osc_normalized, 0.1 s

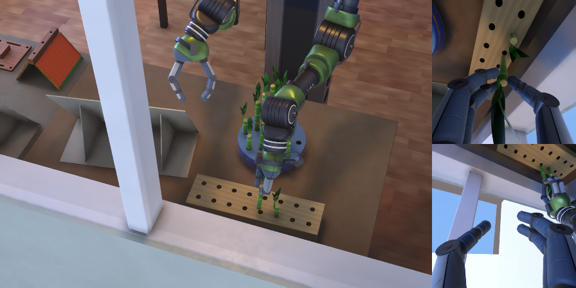R 658 -71 426, 59 28 -75, -52 85 -9, 41, tips 0 -29 146, 12 28 147, -12 28 147. L 696 142 190, 7 -16 -98, 92 39 0, 9, tips 0 13 146, 12 -15 147, -12 -9 147. Base. Camera 1700 464 1602, -59 -27 -76, -39 92 -2

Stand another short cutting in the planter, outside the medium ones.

[0.000, 0.000, 0.000, 0.000, 0.000, 0.000, 0.35, 0.000, 0.000, 0.000, 0.000, 0.000, 0.000, 0.000, 0.000, 0.000, -0.024, -0.003, 0.007, 0.000, 0.000, 0.000, 1.00, 0.000, 0.000, 0.000, 0.000, 0.000, 0.000, 0.000, 0.000, 0.000, 0.000, 0.000, 0.000]
